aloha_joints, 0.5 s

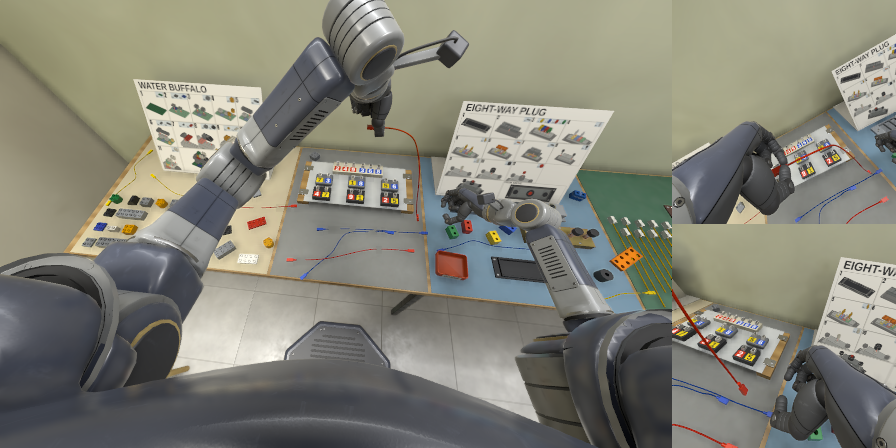R joints 80 47 -88 84 75 -49 3, 510 -280 129, -1 50 -87, 100 0 -1, 12, tips 17 28 106, 18 66 108, 6 43 75, -10 40 66, -21 39 60. L joints -1 73 -45 92 32 -110 61, 508 -46 413, 0 -17 -99, -100 0 0, 0, tips 18 -36 107, 19 -52 108, 7 -45 63, -10 -43 56, -22 -42 51. Torso joints 650. Base. Camera 100 4 731, 49 5 -87, 9 -100 0
[-0.019, 1.270, -0.790, 1.607, 0.556, -1.922, 1.064, 0.00, 0.018, -0.036, 0.107, 0.019, -0.052, 0.108, 0.007, -0.045, 0.063, -0.010, -0.043, 0.056, -0.022, -0.042, 0.051, 1.405, 0.822, -1.536, 1.469, 1.311, -0.859, 0.052, 0.13, 0.017, 0.028, 0.106, 0.018, 0.066, 0.108, 0.006, 0.043, 0.075, -0.010, 0.040, 0.066, -0.021, 0.039, 0.060, 0.650, 0.000, 0.000, 0.000]

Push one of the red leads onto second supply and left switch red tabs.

[-0.018, 1.269, -0.791, 1.608, 0.555, -1.921, 1.064, 0.01, 0.018, -0.041, 0.105, 0.020, -0.045, 0.104, 0.007, -0.044, 0.063, -0.010, -0.043, 0.056, -0.021, -0.041, 0.052, 1.405, 0.822, -1.535, 1.469, 1.311, -0.859, 0.053, 0.13, 0.017, 0.027, 0.106, 0.018, 0.066, 0.108, 0.007, 0.044, 0.074, -0.010, 0.041, 0.066, -0.021, 0.039, 0.060, 0.650, 0.000, 0.000, 0.000]
